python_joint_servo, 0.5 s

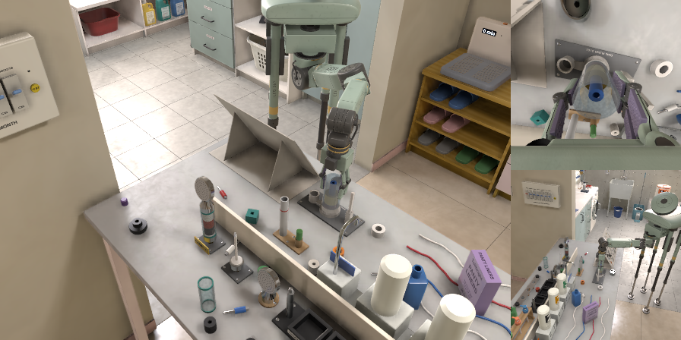R joints -28 115 103 50 63 96 -166, 883 31 994, 2 0 -100, 56 83 1, 55. Torso joints 621. Base. Camera 1954 -187 1944, -77 -2 -64, -2 100 -1
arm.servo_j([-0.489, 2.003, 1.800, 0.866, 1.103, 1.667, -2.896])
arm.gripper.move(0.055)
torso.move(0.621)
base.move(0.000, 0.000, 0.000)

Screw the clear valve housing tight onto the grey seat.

arm.servo_j([-0.492, 1.977, 1.744, 0.862, 1.155, 1.693, -2.261])
arm.gripper.move(0.050)
